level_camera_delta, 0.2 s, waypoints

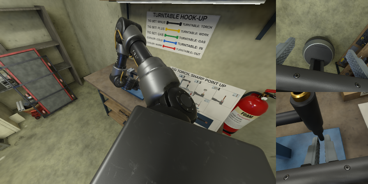R 36 497 615, 46 61 65, 82 0 -58, 12. L -561 341 74, 0 100 0, 41 0 91, 110. Base. Head -66 43. Camera 1444, 0 68 73, 100 0 0

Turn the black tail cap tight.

R517500521499500500499 L501500500500500500500 B501500500 E501500
